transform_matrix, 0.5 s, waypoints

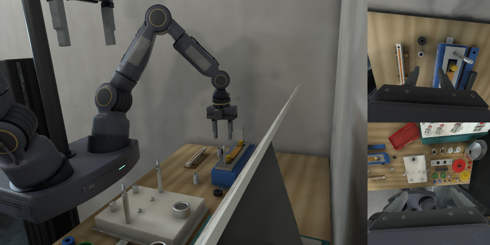R 360 -182 478, 0 0 -100, 0 -100 0, 110. L 430 383 104, 0 0 -100, 100 -1 0, 48. Base. Camera 765 -595 445, -44 86 -26, 90 44 -7
right matrix: 1.000 0.000 -0.002 0.360 0.000 -1.000 -0.001 -0.182 -0.002 0.001 -1.000 0.478; gripper: 0.110
left matrix: 0.010 1.000 0.005 0.430 1.000 -0.010 -0.004 0.383 -0.004 0.005 -1.000 0.104; gripper: 0.048
base: 0.000 0.000 0.000

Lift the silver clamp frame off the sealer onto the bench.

right matrix: 1.000 0.000 -0.001 0.360 0.000 -1.000 -0.001 -0.182 -0.001 0.001 -1.000 0.478
left matrix: 0.010 1.000 0.000 0.497 1.000 -0.010 -0.003 0.312 -0.003 0.000 -1.000 0.086; gripper: 0.070
